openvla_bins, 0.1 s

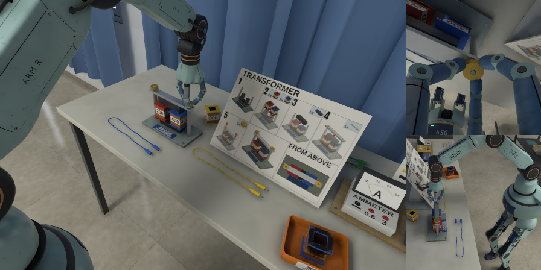R -47 -114 861, -5 77 64, 74 46 -49, 24, tips 0 -20 146, 19 6 145, -15 13 145. Base. Camera 1423, 5 -77 -63

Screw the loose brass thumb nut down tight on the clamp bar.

128 128 128 127 160 157 15 128 128 128 127 130 128 128 128 128 128 128 128
